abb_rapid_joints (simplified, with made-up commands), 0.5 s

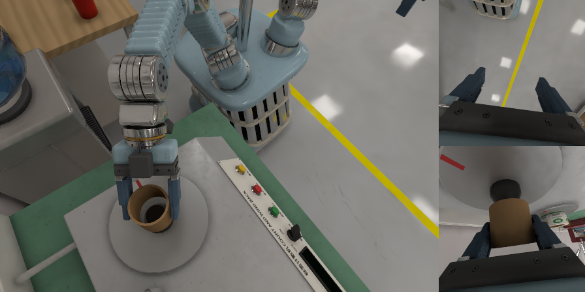R joints 24 3 -20 66 -6 49 -9, 434 -694 921, 56 -48 -68, 65 76 0, 71. L joints -22 7 0 79 -19 101 19, 425 202 892, 0 0 -100, 0 100 0, 94. Torso joints 255. Camera 594 -679 1390, -34 30 -89, 66 75 0
T_ROB_R: MoveAbsJ [24.2,3.0,-20.4,66.5,-6.1,49.0,-9.2], v10, fine, tool0;
T_ROB_R: g_MoveTo 70.6;
T_ROB_L: MoveAbsJ [-21.5,6.8,0.3,79.0,-19.0,101.3,19.2], v10, fine, tool0;
T_ROB_L: g_MoveTo 94.0;
Set_torso [255.3];

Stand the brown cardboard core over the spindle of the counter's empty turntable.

T_ROB_R: MoveAbsJ [24.0,3.1,-20.5,66.7,-6.5,48.4,-8.6], v10, fine, tool0;
T_ROB_R: g_MoveTo 66.2;
